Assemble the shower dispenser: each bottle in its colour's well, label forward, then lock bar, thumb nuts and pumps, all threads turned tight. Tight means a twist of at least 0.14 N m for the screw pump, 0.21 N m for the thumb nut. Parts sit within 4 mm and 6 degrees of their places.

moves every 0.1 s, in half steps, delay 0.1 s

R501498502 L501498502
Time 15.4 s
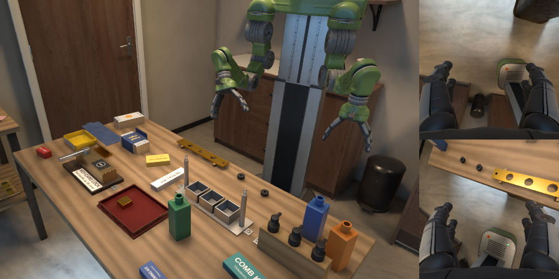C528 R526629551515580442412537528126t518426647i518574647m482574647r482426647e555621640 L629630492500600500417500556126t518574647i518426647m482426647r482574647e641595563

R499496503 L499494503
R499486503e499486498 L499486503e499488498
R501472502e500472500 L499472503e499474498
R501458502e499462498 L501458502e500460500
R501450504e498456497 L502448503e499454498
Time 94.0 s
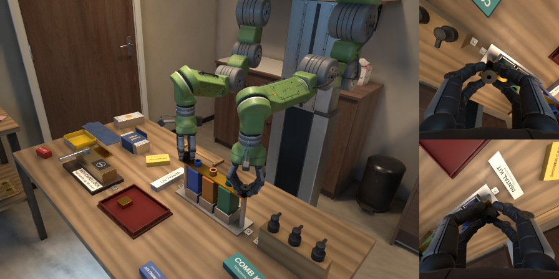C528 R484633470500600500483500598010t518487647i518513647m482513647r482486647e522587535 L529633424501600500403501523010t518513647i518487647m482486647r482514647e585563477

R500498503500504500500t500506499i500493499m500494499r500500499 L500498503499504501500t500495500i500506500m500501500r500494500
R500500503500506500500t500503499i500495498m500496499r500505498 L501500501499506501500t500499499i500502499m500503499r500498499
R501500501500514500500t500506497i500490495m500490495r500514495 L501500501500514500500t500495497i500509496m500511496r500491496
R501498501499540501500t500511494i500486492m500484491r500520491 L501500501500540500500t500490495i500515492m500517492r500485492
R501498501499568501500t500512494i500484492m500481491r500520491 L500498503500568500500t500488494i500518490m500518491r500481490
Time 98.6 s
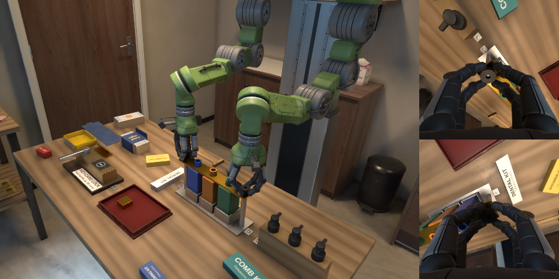C528 R484633469500600500462500593014t518484646i518514646m482515646r482486646e523568536 L529633424500600500400500490015t519516646i518485646m482486646r482515646e584586476

R501502504500408500500i500501500m500501500r500498500 L501500501500408500500i500499500m500498500r500501500
R501500501500394500500t500501500r500501500 L501498501500394500500t500499500i500501500m500501500
R503500503500386500500r500502500 L503498503500388500500m500503500
R501498501500386500500m500499500r500502500 L501498504500386500500
R501498504500386500500 L500498503500386500500
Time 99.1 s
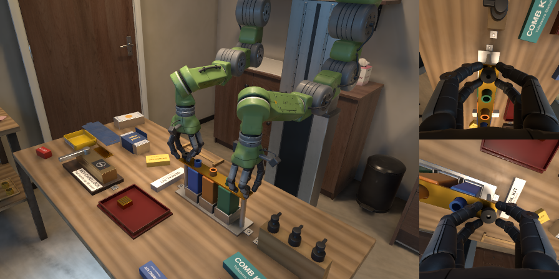C528 R484633469500600500405500532022t518481647i518519647m482519646r482480647e523571537 L529633424500600500442500419022t518519647i518481647m482480647r482519647e585582477

R501498501500386500500 L500500503500386500500
R500500503500386500500 L501500501500386500500
R501498501500386500500 L501498501500388500500
R501498501500384500500 L501498501500388500500
R501498501500384500500 L500498503500386500500
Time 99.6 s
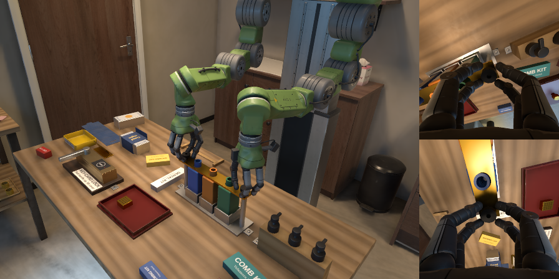C528 R484633469500600500426500432022t518481647i518519646m482519647r482481647e523575536 L529633424500600500543500410021t518519647i518481647m482482647r482519647e585577477

R501500504500386500500 L503498503500386500500
R500498503500386500500 L503498503500386500500
R501498501500386500500 L501498501500386500500
R501498501500386500500 L501498501500386500500
R501500501500386500500 L500498503499386501500
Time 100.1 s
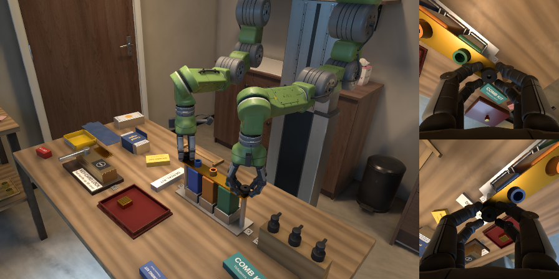C528 R484633469500600500524500403022t518481647i518519646m482519647r482482647e522579536 L529633424500600500600500494021t518519647i518481647m482482647r482519647e585572477

R500498503500386500500 L500498503499388501500
R501498501500386500500 L501498501500388500500
R501498501500386500500 L501498501500386500500
R501498501500384500500 L501498501500386500500
R501498504500384500500 L500498503500386500500
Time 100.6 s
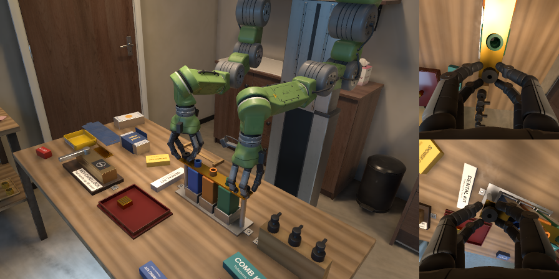C528 R484633469500600500597500475022t518481647i518519646m482519647r482482647e522583535 L529633424500600500554500584021t518519647i518481647m482482647r482519647e585567477

R501498504500386500500 L503498503500386500500
R501500501499386501500 L501498501500386500500
R501500501499386501500 L501498501500386500500
R501498501500386500500 L500498503500388500500
R500498503500386500500 L501498504500388500500
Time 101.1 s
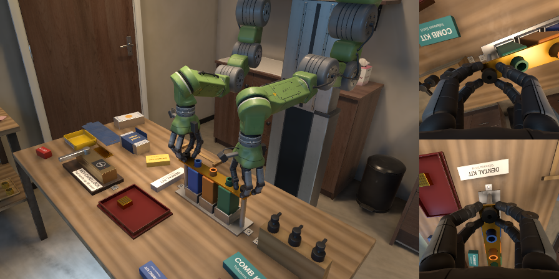C528 R484634469500600500560500580022t518481647i518519646m482519647r482482647e522587535 L529633424500600500443500582021t518519647i518481647m482482647r482519647e585562477

R500498503500388500500 L503498503499390499500
R501498504500406500500 L501498501499406499500
R501498501500428500500 L500498503500428500500
R501498501500460500500 L500498503500460500500
L503500503500486500500
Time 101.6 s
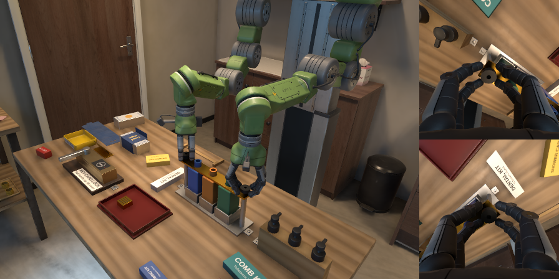C528 R484633470500600500483500598022t518481647i518519646m482519647r482482647e522589535 L529633424500600500401500516021t518519647i518481647m482482647r482519647e585562477

Re497524494 Le501548501
Re496524496
hold
Re497516497
hold
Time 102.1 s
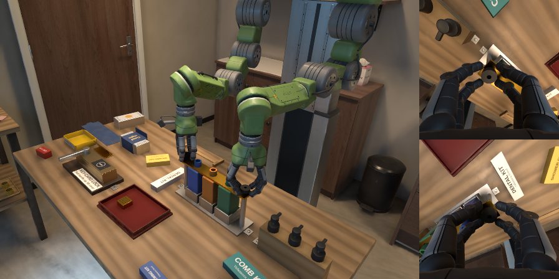C528 R484633469500600500477500597022t518481647i518519646m482519647r482482647e521590534 L529633424500600500400500510021t518519647i518481647m482482647r482519646e585568477

hold
Rt500504499i500498500m500497500r500503500 Lt500496500i500503500m500504500r500497500
Rt500506499i500495500m500495500r500505500 Lt500494500i500505500m500506500r500495500
Rt500506500m500495500r500505500 L501498501500502500500t500494500i500505500m500506500
Rt500504500i500495500m500495500r500505500 Lt500494500i500505500m500506500r500495500
R500500503500502500500t500504500i500495500m500495500r500505500 L500498503500502500500t500494500i500505500m500506500r500495500
R500500503500504500500t500505500i500495500m500495500r500505500 L500498503499504501500t500494499i500505500m500501499r500495500
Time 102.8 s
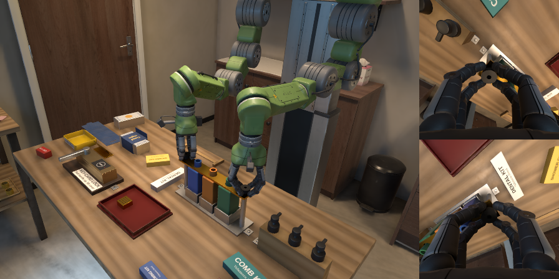C528 R484633469500600500478500597009t518488647i518514647m482513647r482487647e521590534 L529633424500600501401500511008t518511647i518487647m482488647r482513647e585568477

R500498503500506500500t500505500i500495500m500495500r500500499 L500500503499506501500t500499499i500506500m500501499r500495500
R500498503499514501500t500505500i500495500m500500499r500500499 L501500501500514500500t500497499i500501500m500504499r500499500
R500500503499540501500t500499500i500494500 L501498501500540500500t500493497i500507496m500511496r500493497
R501500501500568500500t500502499i500498499m500497499r500502499 L500498503500568500500t500488495i500514493m500517493r500486493
R501498501500590500500t500507497i500494497m500489497r500509497 L500498503500592500500t500490496m500514494
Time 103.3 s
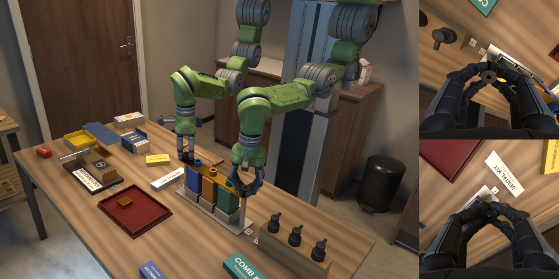C528 R484634469500600500508500600000t519491647i518507647m482513647r482487646e522589535 L529633424500600500409500540000t519506646i518492646m482492646r482509646e585570477

R503498503500604500500t500511495i500488493m500483493r500514494 L501498501500606500500m500512495r500487494
R501498501500610500500t500513494i500483491m500478490r500518492 L501496501499612501500t499491496i500514494m500514494r500488495
R501498501500612500500 L500496500499614501500t499490495i500516492m500515492r500486493e497522497
R501496501500614500500m500480491 L499496501500614500500t499489495i500517492m500516492r500485493
R500498500500612500500 L499496501500614500500
